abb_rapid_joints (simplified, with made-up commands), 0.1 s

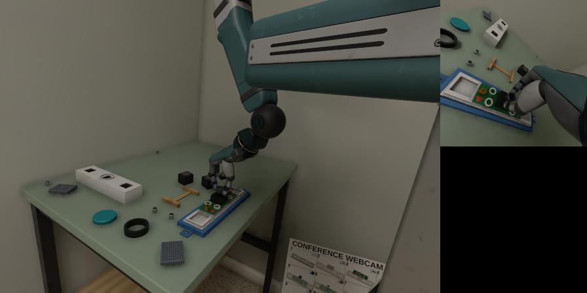R joints -9 72 140 -70 -2, 348 61 861, 2 -2 -100, 98 19 2, 8, tips 14 30 124, 15 63 125, 6 44 71. Torso joints 837. Base. Camera -107 387 1133, 79 -55 -26, -55 -83 8
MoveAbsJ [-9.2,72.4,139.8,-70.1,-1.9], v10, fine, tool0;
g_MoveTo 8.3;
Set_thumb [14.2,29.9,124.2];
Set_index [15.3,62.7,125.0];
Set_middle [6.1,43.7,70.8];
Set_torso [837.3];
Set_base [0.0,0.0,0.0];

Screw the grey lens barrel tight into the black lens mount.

MoveAbsJ [-6.1,76.4,139.8,-76.7,24.3], v300, fine, tool0;
g_MoveTo 0.0;
Set_thumb [15.7,36.5,122.6];
Set_index [15.5,59.9,124.6];
Set_middle [6.1,43.7,67.9];
